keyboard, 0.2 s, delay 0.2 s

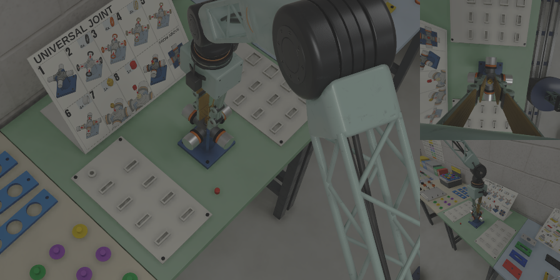R 35 1220 803, 0 100 0, 68 0 -73, 25. Base. Camera 1359, 3 86 51, 100 -3 0

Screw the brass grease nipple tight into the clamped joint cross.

> q5 x12
